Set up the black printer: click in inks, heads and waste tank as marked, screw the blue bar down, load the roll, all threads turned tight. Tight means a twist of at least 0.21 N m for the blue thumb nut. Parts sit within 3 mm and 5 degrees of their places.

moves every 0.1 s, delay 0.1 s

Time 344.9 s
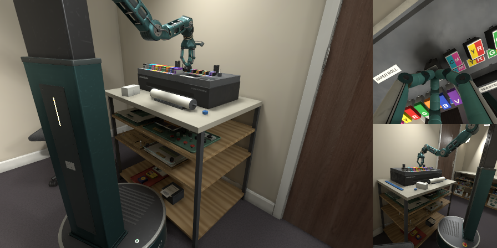C522 R504534580501600501475501403002t500490651i508505651m492505651e458490513

R499518500t500503499i495497498m505497498
R499520500t500507497i490494495m510494495
R499522500t500512494i485491491m515491491
R499525498
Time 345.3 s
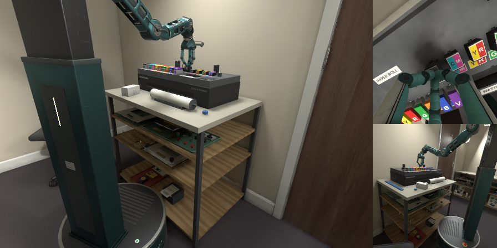C522 R504537580501600501475501403000t500493650i506504650m494504650e458490512

R499518499t500508495i488493492m512493492
Rt500506497i490494494m510494494
hold
R499514499t500507496i489494493m511494493
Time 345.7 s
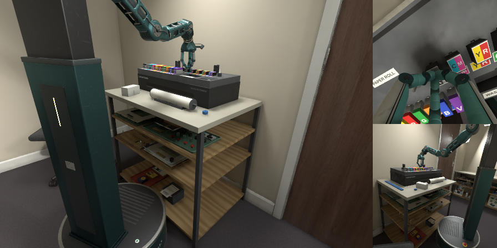C522 R504538580501600501475502403000t500493649i506503650m494503650e458490512

hold
Rt500508496m512493493
R498508499t500505497i491495494m509495494
R498494499499499501500t500490502i505503500m495503500
R493481499499494500500t500469504i526515504m474515504
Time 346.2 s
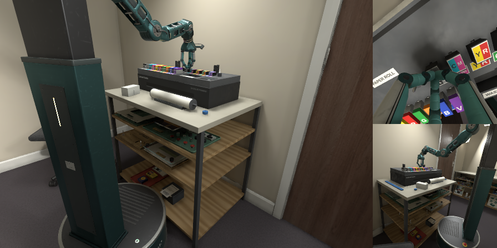C522 R504538579500600500476500403000t500491650i507504649m493504649e458491512

R482473500501484497500t500466503i535520503m465520503
R470476498502474495500t500470501
R464484496502468493500
R465491496501466493500
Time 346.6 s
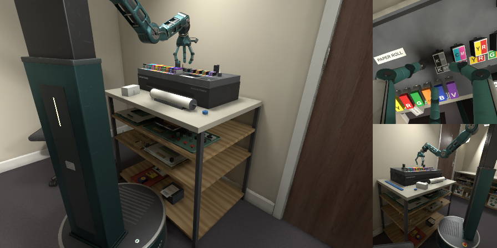C522 R492528579508600504514503401077t500453653i540523652m460523652e454494511

R465496496500466492500
R466498496500466491500
R466500495500467490500
R467501493501467489500
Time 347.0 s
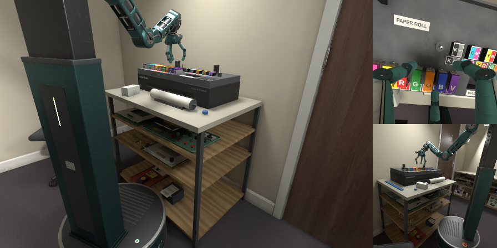C522 R480527578517598510554499416080t500452653i542524652m459524652e447499508

R467503493501467489500
R469505494501468488500
R471507495501469486500
R472509495502469485500
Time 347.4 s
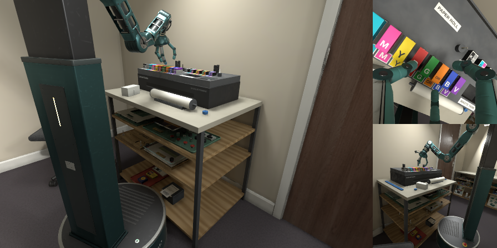C522 R467529576528593522585486449080t500452653i542524652m458524652e439505504

R473510495502469484500
R474510495502469484500
R475511495502470483500
R477512496503470482500
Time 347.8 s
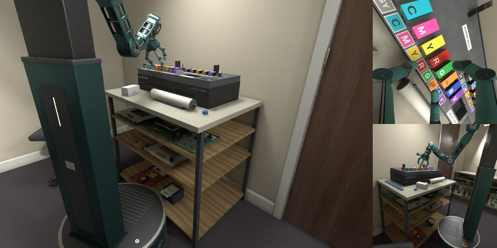C522 R456533575536585539593465489080t500452653i542524652m458524652e431510497

R479512497502470481500
R479511497502471481500
R480511496501471481500
R481511496500471481500
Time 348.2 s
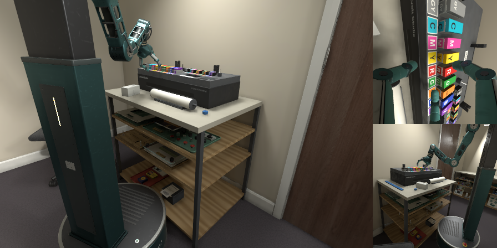C522 R447537574538574556577441525080t500452653i542524652m458524652e424513489

R482510496499470480500
R483510496497471481500
R483510496496471481500
R483510497495471482500
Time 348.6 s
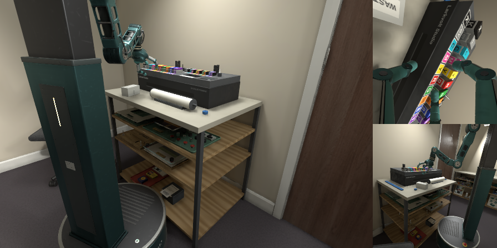C522 R440541573531566568542426553080t500452653i542524652m458524652e421515483

R483511496494470482500
R484510496493470483500
R485510496493470483500
R485510497492471483500
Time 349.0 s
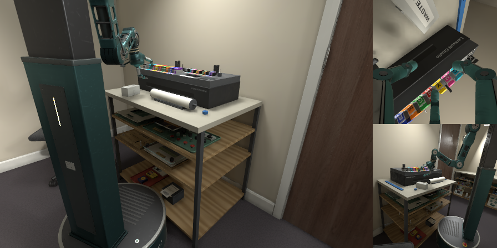C522 R433546572517567572496428569080t500452653i542524652m458524652e419516480

R484510497490471483500
R484509496489471484500
R484509496488471484500
R484508496488471485500
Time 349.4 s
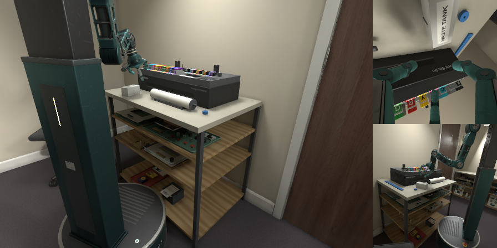C522 R425550570504577563446448567080t500452653i542524652m458524652e417515482

R484507496487471485500
R484507495486471485500
R483507495485472485500
R483506495484473486500
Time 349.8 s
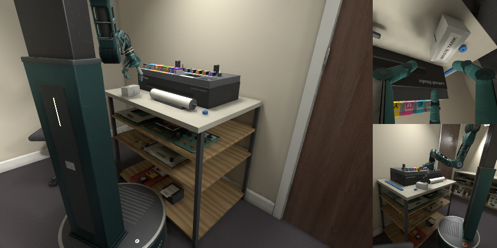C522 R419553568498587548418471549080t500452653i542524652m458524652e415514486

R482505495484473486500
R483504495484474487500
R484503494484476488500
R486503495486480490500
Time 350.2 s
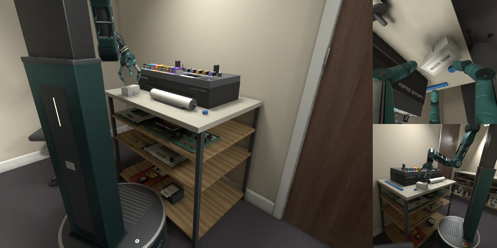C522 R412555566501597526402496519080t500452653i542524652m458524652e411512492

R488505495488483492500
R491509496491486494500
R494514498494491496500
R497516499497496498500
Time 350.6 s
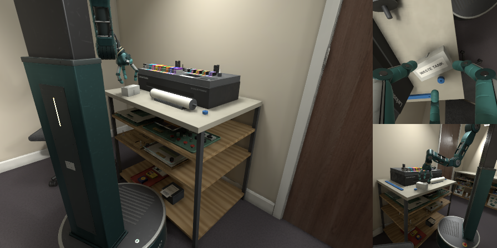C522 R408559564506599513400506498080t500452653i542524652m458524652e408511494

R499510500
hold
R501500500
hold
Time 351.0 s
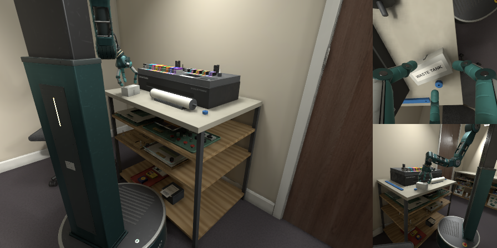C522 R408562564507599512400507498080t500452653i542524652m458524652e408511494

hold
R500505499
R500511499
R500514499
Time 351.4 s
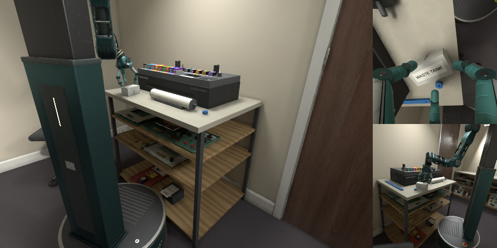C522 R408564564507599512400507498080t500452653i542524652m458524652e408511494

R499513500
R499513500
R500513500
R500510500
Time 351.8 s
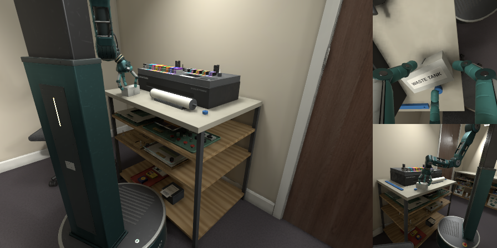C522 R408569564507599512400507498080t500452653i542524652m458524652e408511494

R500506500
R500502501
hold
hold
Rt500503500i498499500m502499500
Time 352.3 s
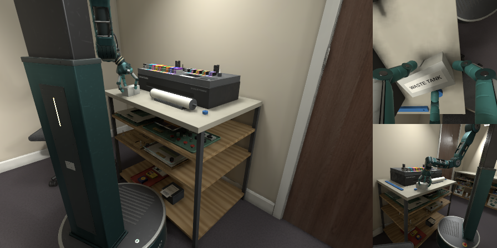C522 R408571564506599512400507498079t500452653i541524652m459524652e408511494

Rt500505500i496498500m504498500
Rt500505500
Rt500505500i496498500m504498500
Rt500505500i496498500m504498500
Rt500505500i496498500m504498500
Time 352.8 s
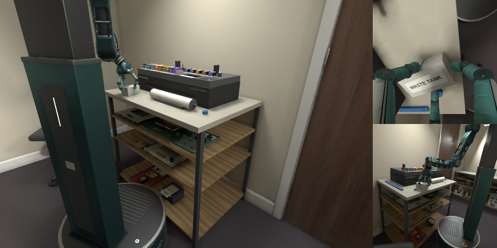C522 R408571564506599512400507498068t500458653i537521652m463521652e408511494

Rt500502500i496498500m504498500
Rt500499500i496498500m501500500
Rt500501500i499500500
Rt500510497i490494497m511494497
Rt500519495i479488493m522487493
Rt500524492i472484488m529483488
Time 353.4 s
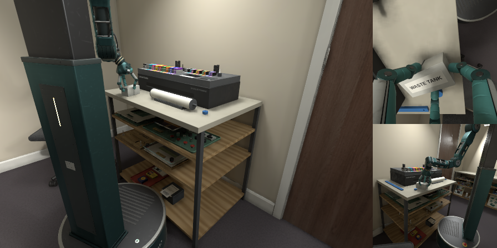C522 R408571564506599512400507498060t500462652i532519652m466520652e408511494

R500499500
R500494500
R500487500
R500478500
R500472500
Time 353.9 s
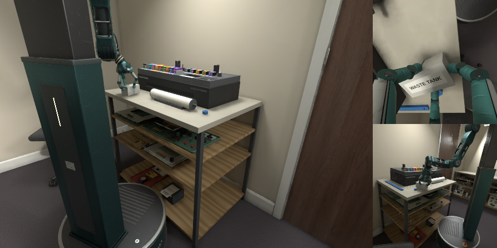C522 R408568564506599512400507498059t500462652i532518652m466520652e408511494

R500479500
hold
hold
hold
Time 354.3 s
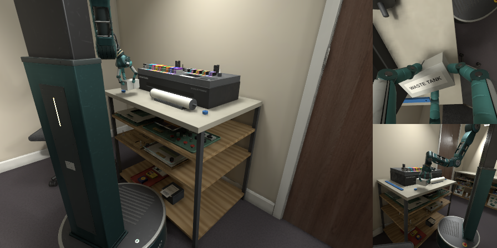C522 R408561564506599512400507498059t500462652i532518652m466520652e408511494

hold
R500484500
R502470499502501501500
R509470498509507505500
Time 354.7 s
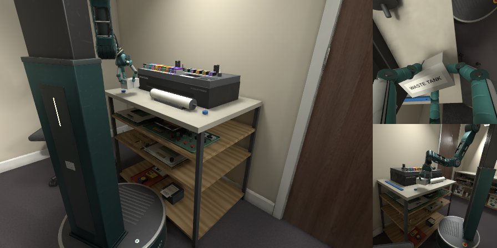C522 R408553564505599514400506499059t500462652i532518652m466520652e408511495

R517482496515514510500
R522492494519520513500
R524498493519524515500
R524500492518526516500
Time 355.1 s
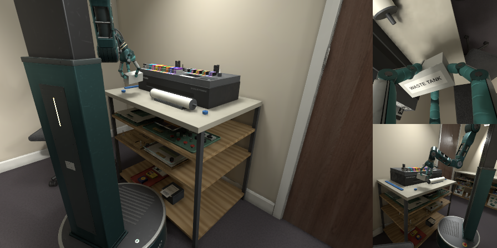C522 R417550562496592540405484528053t500462652i524514650m466519652e414515484

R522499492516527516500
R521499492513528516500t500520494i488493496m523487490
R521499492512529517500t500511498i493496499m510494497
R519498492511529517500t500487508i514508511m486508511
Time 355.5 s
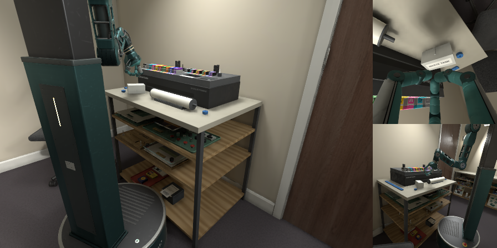C522 R425549559496582558426459553001t500489644i506504643m493504642e418517473

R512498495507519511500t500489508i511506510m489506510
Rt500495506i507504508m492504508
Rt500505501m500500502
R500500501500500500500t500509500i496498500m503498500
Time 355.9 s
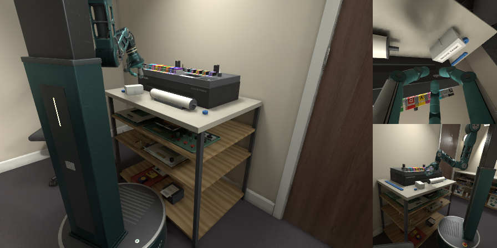C522 R428549558498577563440449561021t500481653i516509653m483510653e418517470

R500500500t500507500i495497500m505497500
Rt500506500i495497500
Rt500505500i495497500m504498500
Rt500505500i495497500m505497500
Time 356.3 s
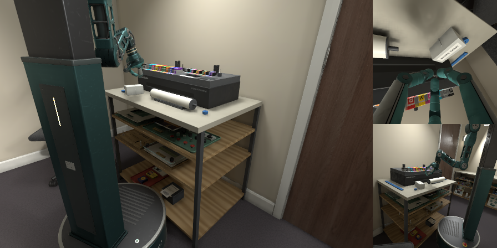C522 R428549558498577564440448561008t500489653i511506653m488507653e418517470

Rt500505500i495497500
Rt500496500i502501500m499500500
R499501504498495496500t500490500i508505499m493504500
R498503507495489492500t500485500i513507499m488507500
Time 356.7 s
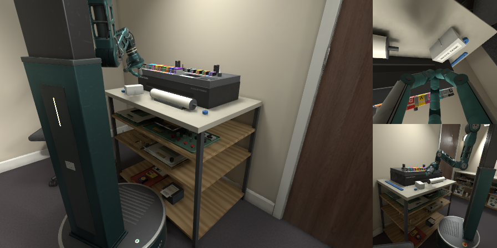C522 R428549558498578563438450560008t500487653i510506653m489506652e418517470

R496504511492483487500t500483500i516509500m485508500
R495505513491480485500t500482500i516509500m484509500
R494505515489477483500t500482500i517510500m484509500
R494505515488476483500t500482500i517510500m484509500
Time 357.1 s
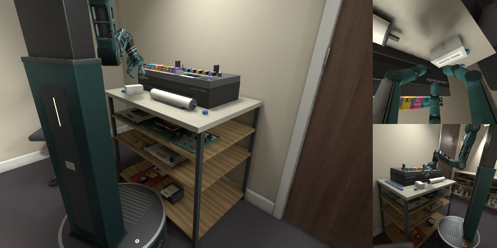C522 R426551563499586551415472545050t500465653i528516652m471517653e417516479

R493505515488475484500t500486500i513508500m487508500
R493506515488474485500
R493505515487474485500
R493505515487473486500
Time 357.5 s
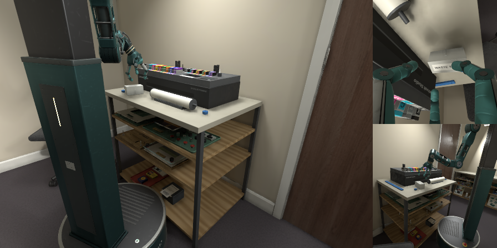C522 R424554569503594534401498513079t500452653i541524652m459524653e414514488

R493504515487473488500
R493504514487474490500
R493504513488476491500
R494505511489478493500
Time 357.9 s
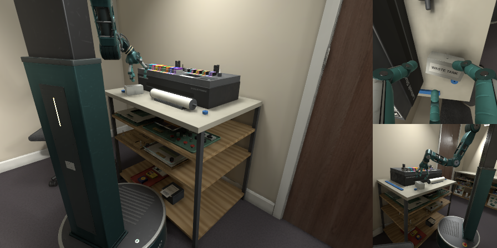C522 R421556575508598517404512474080t500452653i541524652m458524653e412511496

R495506509491481494500
R496508508492484495500
R497513505495490497500
R498516503498495499500
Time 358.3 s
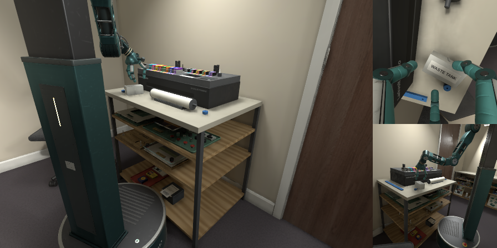C522 R420559578512599507413514452080t500452653i541524652m458524653e411509501

R499512500
R500505500
hold
hold
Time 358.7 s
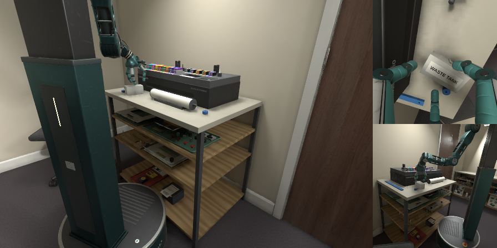C522 R419562578512599507414514450080t500452653i541524652m458524653e411509501

R501505499
R501510499499501501500
R501513499
R500512501500500500500
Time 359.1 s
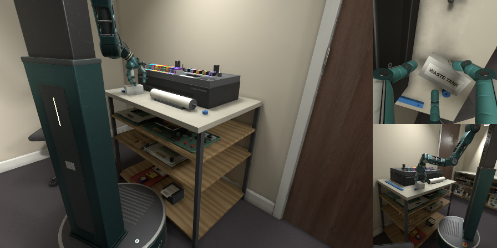C522 R420566578511599506414512451080t500452653i541524652m458524653e411509501

R500513500
R500512500
R500509500
R500506500
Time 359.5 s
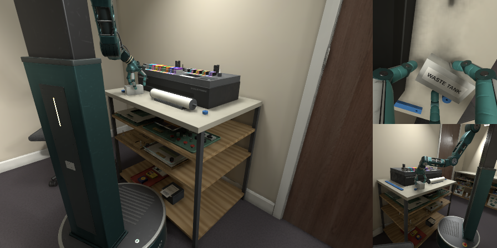C522 R420571578511599506414513451080t500452653i541524652m458524653e411508501

hold
hold
hold
R500500500t500505500i496498500m504497500
hold
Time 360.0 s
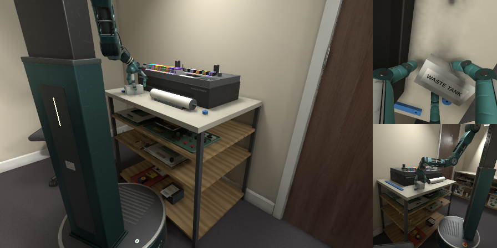C522 R420571578511599506414513451078t500453653i541524652m459524653e411508501

Rt500505500i496498500m504497500
Rt500506500i496498500m504497500
Rt500506500i496498500m505497500
Rt500506500i496498500
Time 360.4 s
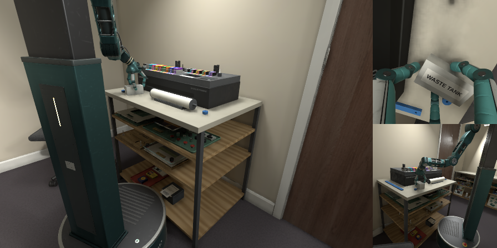C522 R420571578511599506414513451066t500460653i537521652m464521653e411508501

Rt500506500i499500500m501500500
Rt500506498i494496498m507496498
Rt500513495i483490495m518490494
Rt500520493i473485490m528484489
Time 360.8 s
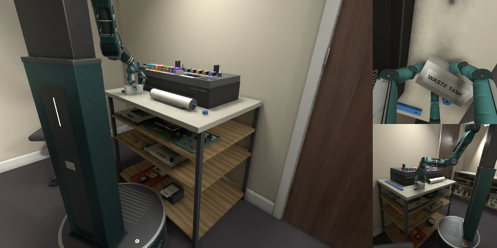C522 R420571578511599506414513451059t500465652i534519652m466520652e411508501

R500497500t500520493i473485489m529484488
R500491500i473485489
R500482500i473485489
R500474500i473486489
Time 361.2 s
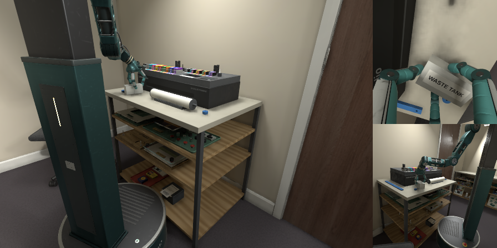C522 R420568578511599506414513451057t500467652i533519652m467519652e411509501

R500475500i473486489m529484488
R500486500
Ri473486489m529485488
Ri473486489m529485488
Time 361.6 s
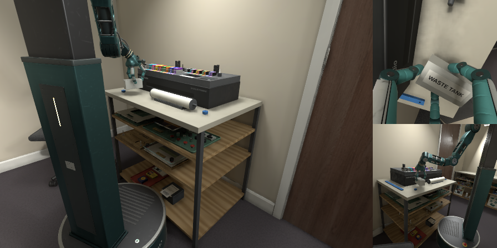C522 R420562578512599506414513451057t500467652i533519652m467519652e411509501

Ri473486489m529485488
R500497500i473487489m529485488
R500491499i473487489m529485488e500492500
R500482499i472487489m529485488e500483500
R500475500i472487490m529485488e500477500
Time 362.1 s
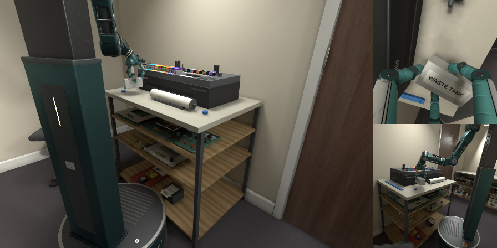C522 R420558578512599506414513451057t500467652i533519652m467519652e411505501

R500472500i472487490m529485488e500477501
R500474500i472487489m529485488e500478500
R500478500i472488489m529486488e500479500
R500480500t500518494i472488489m529486488e500479500
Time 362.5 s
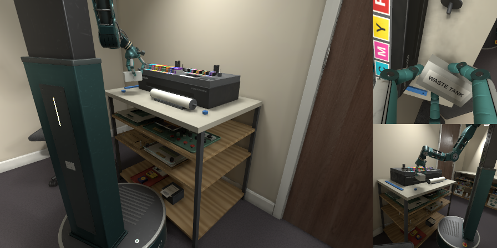C522 R420547578512599506414513451057t500467652i533519652m467519652e411496501

R500483500i472488489m530486488e500479500
R500490500i472488489m530486488e500483500
Ri472488489m530486488
Ri471488489m530486488
